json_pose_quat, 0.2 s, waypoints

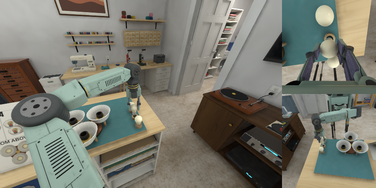R 703 -150 125, 1 0 -100, -16 -99 0, 44. Base. Camera 240 -31 529, 79 -29 -54, -34 -94 0
{"arm": {"position": [0.703, -0.150, 0.125], "rotation": [0.001, -0.997, 0.079, -0.003], "gripper": 0.044}, "base": [0.000, 0.000, 0.000]}

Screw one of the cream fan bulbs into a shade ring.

{"arm": {"position": [0.705, -0.127, 0.166], "rotation": [0.002, -0.995, -0.100, -0.003], "gripper": 0.034}}
